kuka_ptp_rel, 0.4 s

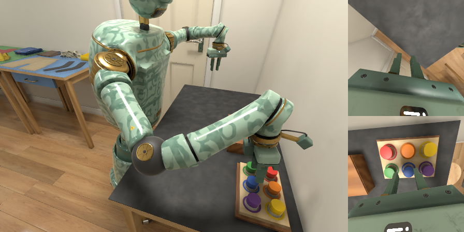R joints 72 40 -43 89 110 -134 72, 597 -297 888, 14 1 -99, 17 -99 1, 40. L joints 96 88 -72 127 140 -123 23, 375 396 949, -1 0 -100, -86 -51 1, 24. Torso joints 228. Base. Camera 464 -676 1298, -26 79 -56, 95 32 1

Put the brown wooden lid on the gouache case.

R: PTP_REL {A1 2.97, A2 -2.92, A3 -2.40, A4 -0.15, A5 4.62, A6 -3.52, A7 -6.77}
